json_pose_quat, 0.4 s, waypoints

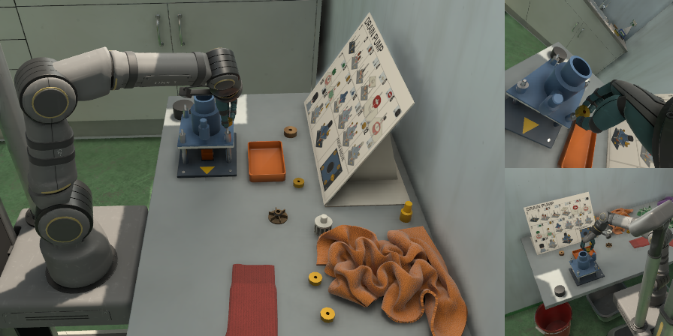R 373 250 131, -1 0 -100, 17 99 0, 18, tips 13 24 104, 17 56 105, 3 54 104. Base. Camera 410 -754 809, 1 77 -63, 100 -3 -1
{"arm": {"position": [0.373, 0.250, 0.131], "rotation": [0.003, -0.085, -0.996, -0.002], "gripper": 0.018, "thumb": [0.013, 0.024, 0.104], "index": [0.017, 0.056, 0.105], "middle": [0.003, 0.054, 0.104]}, "base": [0.000, 0.000, 0.000]}

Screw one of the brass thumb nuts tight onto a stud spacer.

{"arm": {"position": [0.373, 0.250, 0.123], "rotation": [0.017, -0.085, -0.996, -0.006], "gripper": 0.004, "thumb": [0.014, 0.032, 0.102], "index": [0.017, 0.048, 0.103], "middle": [0.003, 0.052, 0.104]}, "base": [0.001, -0.001, 0.000]}
